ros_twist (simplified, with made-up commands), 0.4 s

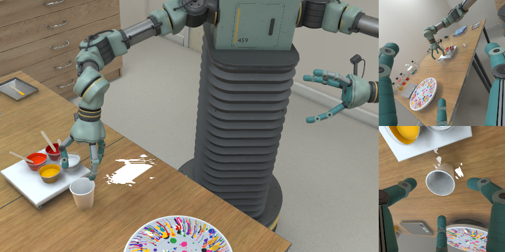R 534 -549 139, 24 -13 -96, 7 99 -12, 92, tips 0 -54 146, 47 27 146, -47 27 147. L 473 84 358, -16 -98 -7, -98 17 -8, 142, tips 0 82 147, 71 -41 147, -71 -41 147. Camera 1423 -353 935, -80 8 -59, 7 100 5

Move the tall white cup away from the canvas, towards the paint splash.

right_twist: {linear: {x: 0.017, y: -0.014, z: -0.065}, angular: {x: 0.00, y: 0.00, z: 0.00}}
right_gripper: {position: 0.083}
right_thumb: {thumb_x: 0.000, thumb_y: 0.010, thumb_z: 0.001}
right_index: {index_x: -0.011, index_y: -0.007, index_z: 0.000}
right_middle: {middle_x: 0.011, middle_y: -0.007, middle_z: 0.001}
left_twist: {linear: {x: 0.000, y: 0.000, z: 0.000}, angular: {x: 0.00, y: 0.00, z: 0.00}}
left_gripper: {position: 0.142}
left_thumb: {thumb_x: 0.000, thumb_y: 0.000, thumb_z: 0.000}
left_index: {index_x: 0.000, index_y: 0.000, index_z: 0.000}
left_middle: {middle_x: 0.000, middle_y: 0.000, middle_z: 0.000}
